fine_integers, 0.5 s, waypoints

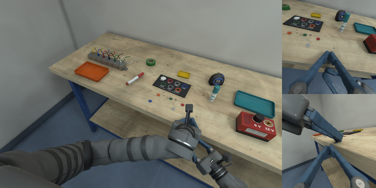R 468 -56 -18, 62 78 10, 78 -62 0, 0. L 515 -63 18, 80 -16 -58, -18 -98 3, 0. Camera 96 25 577, 66 22 -72, 32 -95 0
46814,-5635,-1849,-15848,-7608,-17565,0,51513,-6277,1810,26876,-2306,13900,0

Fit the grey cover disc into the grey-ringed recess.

46791,-5619,-1848,-15848,-7608,-17566,0,49590,-6014,1713,26857,-2292,13936,0
